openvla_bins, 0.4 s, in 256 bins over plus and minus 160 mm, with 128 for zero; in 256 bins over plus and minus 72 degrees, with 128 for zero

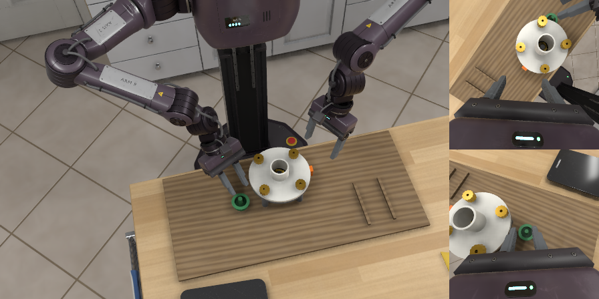R 34 96 1427, 44 80 40, -78 56 -27, 32. L 250 -14 1387, -15 69 71, -68 -59 43, 76. Base. Camera 1366, -8 -52 -85

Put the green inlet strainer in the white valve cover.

129 141 141 131 129 131 75 156 133 119 111 96 90 177 128 128 128
